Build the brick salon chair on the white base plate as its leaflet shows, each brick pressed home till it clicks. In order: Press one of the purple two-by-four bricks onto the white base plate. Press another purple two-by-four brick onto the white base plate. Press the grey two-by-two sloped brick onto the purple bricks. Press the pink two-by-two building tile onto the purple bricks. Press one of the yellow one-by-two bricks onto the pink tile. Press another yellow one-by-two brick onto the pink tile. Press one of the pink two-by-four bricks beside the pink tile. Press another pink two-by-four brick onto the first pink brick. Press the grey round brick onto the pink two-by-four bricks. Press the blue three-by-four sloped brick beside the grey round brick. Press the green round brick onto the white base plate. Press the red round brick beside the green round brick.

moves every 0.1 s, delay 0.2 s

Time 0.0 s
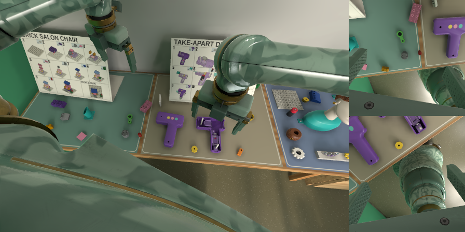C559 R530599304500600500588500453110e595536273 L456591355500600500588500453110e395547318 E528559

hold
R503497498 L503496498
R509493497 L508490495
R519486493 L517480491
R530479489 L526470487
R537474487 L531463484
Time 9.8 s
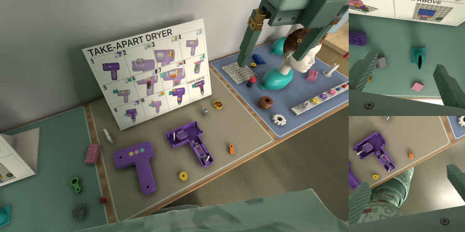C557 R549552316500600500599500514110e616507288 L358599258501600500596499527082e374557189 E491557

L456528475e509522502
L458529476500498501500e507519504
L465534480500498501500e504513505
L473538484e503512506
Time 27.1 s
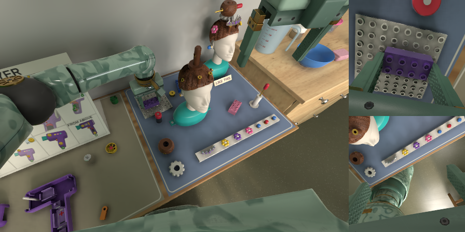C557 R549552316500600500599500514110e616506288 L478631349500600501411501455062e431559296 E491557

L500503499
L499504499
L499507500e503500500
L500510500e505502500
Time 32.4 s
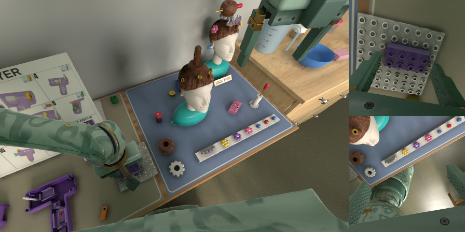C557 R549552316500600500599500514110e616506288 L466627281500600501411500455071e395555282 E491557

L500489500
L500496500
L500499499
hold
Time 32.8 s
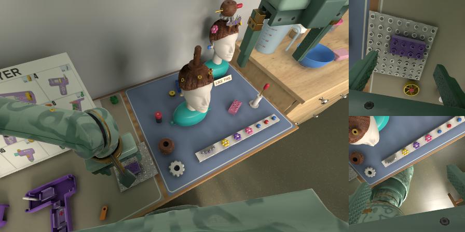C557 R549552316500600500599500514110e616506288 L466617281500600501411500455081e395547283 E491557

hold
B500501501
B499506508
B498517521
B496529536
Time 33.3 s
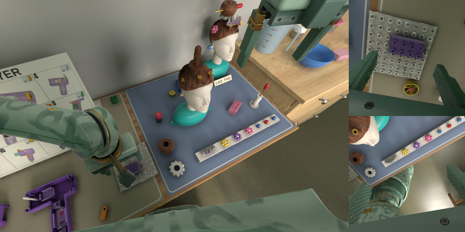C557 R549552316500600500599500514110e616506288 L466617281500600501411500455081e395547283 E491557

B495539549
B493546559
B492551564
B492552566
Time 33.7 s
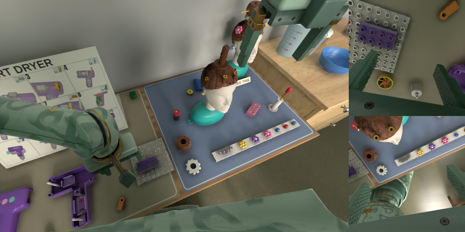C557 R549552316500600500599500515110e616507288 L466617281500600501411500455081e395547283 E491557

B492550564
B493545558
B494538548
B496528535
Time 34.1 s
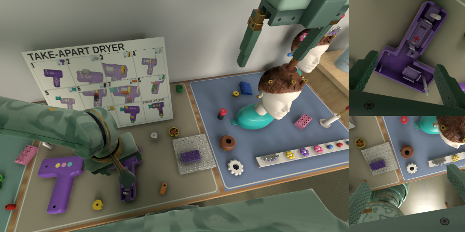C557 R550552316500600500599500514110e616506288 L466617281500600501411500455081e395547283 E491557

B498516520
B501508510
B504511514
B507522528
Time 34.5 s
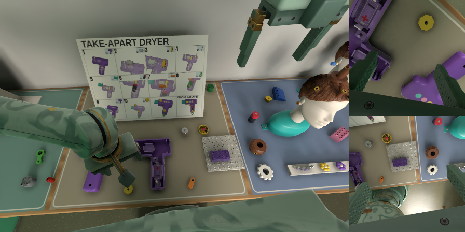C557 R550551316501600500599499514110e617506288 L466617281500600501411501455081e396547283 E491557

B510536545
B512546558
B513553566
B514555569
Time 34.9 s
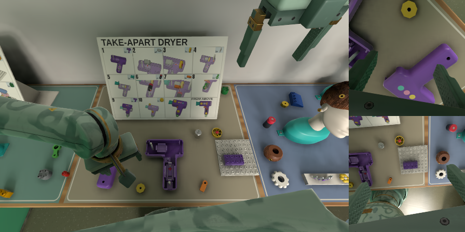C557 R549552316500600500599500515110e615507288 L465617281499600501411500455081e394547283 E491557

B514554567
B513549562
B511541552
B508530538
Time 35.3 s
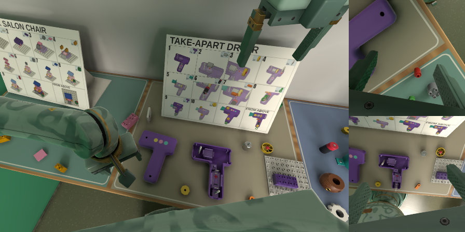C557 R549552316500600500599500515110e616506288 L466617281500600501411500455081e395547283 E491557

B505517522
B502507509
B504505507
B508509515
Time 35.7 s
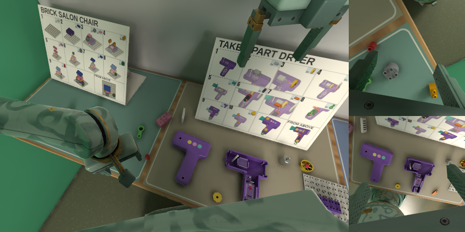C557 R550552316501600500599499514110e617506288 L466617281500600501411501455081e396547283 E491557

B513515525
B517521533
B521526539
B523529544
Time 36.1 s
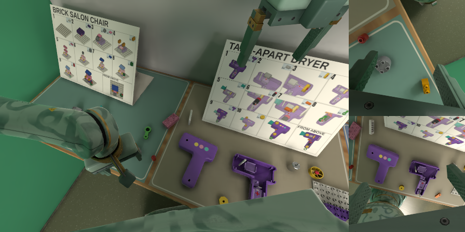C557 R549552316500600500599500515110e615507288 L466617281500600501411500455081e394547283 E491557

B524531548
B525532550
B525532549
B524531547
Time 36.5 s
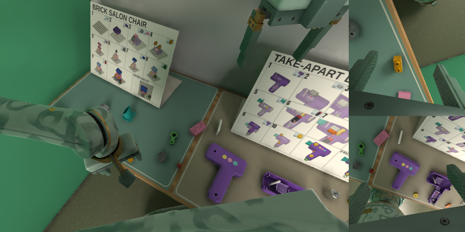C557 R549552316500600500599500514110e616506288 L466617281500600501411500455081e394547283 E491557

B522528544
B520524539
B517520532
B513515524
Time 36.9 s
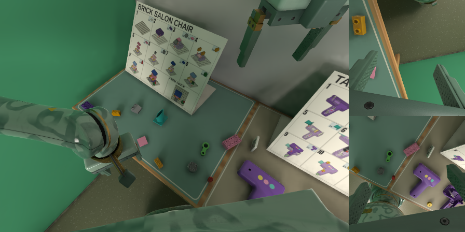C557 R549552316500600500599500514110e616506288 L466617281500600501411500455081e395547283 E491557

B508510515
hold
hold
hold
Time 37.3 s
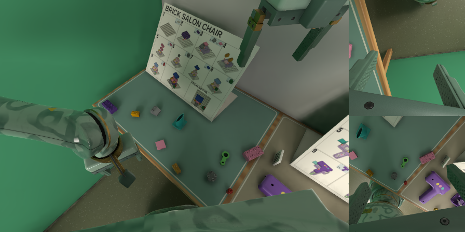C557 R550552316500600500599500514110e616506288 L466617281500600501411500455081e395547283 E491557

hold
hold
hold
hold
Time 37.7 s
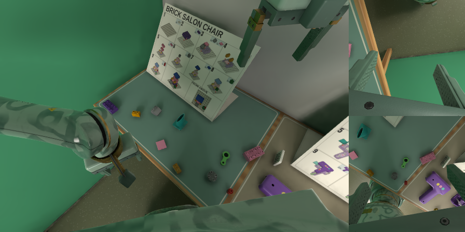C557 R549552316500600500599500514110e616506288 L466617281500600501411500455081e395547283 E491557

L498500504500502500500
L494500511500506500500
L490499520500511500500
L486499527500514500500
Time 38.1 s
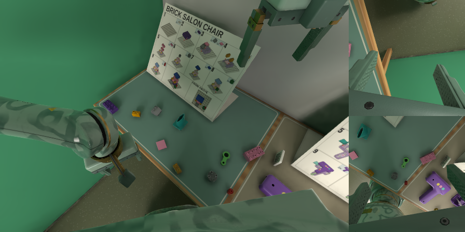C557 R549552316500600500599500514110e616506288 L465617282500600501410500456081e394547283 E491557

L484500532500516500500
L483500534500518500500
L483500534500518500500
L483499534500518500500
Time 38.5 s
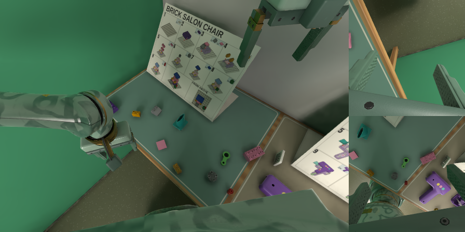C557 R549552316500600500599500514110e616506288 L460617293500600500403500474081e390547280 E491557

L483499535501518500500
L483499534501518500500
L483499534501518500500
L483500534500518500500
